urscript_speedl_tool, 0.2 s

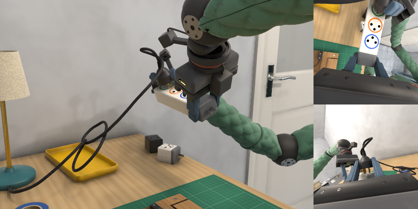R 17 85 691, -28 -26 -93, -95 23 22, 34. L 94 137 595, 7 81 59, 78 -41 47, 46. Camera 322, 0 21 98, 100 -1 0

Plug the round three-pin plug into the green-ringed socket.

speedl(in_tool([-0.074, 0.064, 0.011, 0.10, 0.25, -0.15]), a=5) # right
rq_move(254) # right
speedl(in_tool([-0.018, -0.090, 0.040, 0.26, -0.05, 0.12]), a=5) # left
rq_move(172) # left
